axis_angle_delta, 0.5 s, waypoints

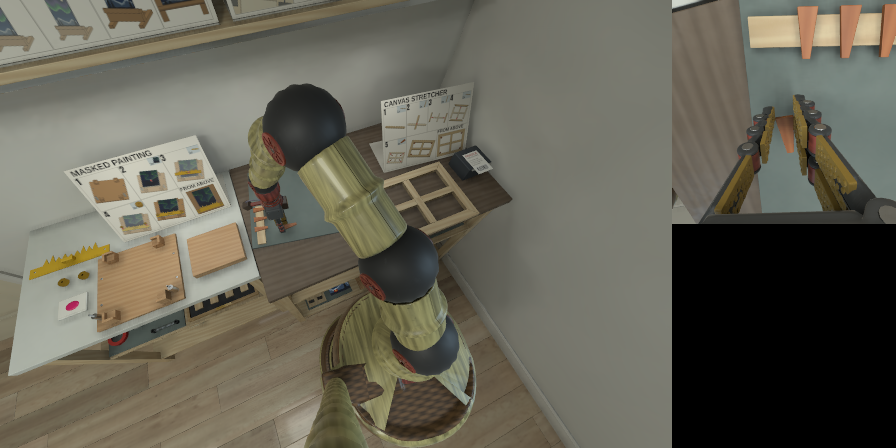R 520 281 60, -1 0 -100, 100 1 -1, 22. Base. Camera 41 181 911, 46 -11 -88, -22 -98 0

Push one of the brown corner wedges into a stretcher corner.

position: 3.0 -20.2 0.1; rotation: 0.03 -0.01 1.00 15.0; gripper: 2.0
base: 0.0 0.0 0.0
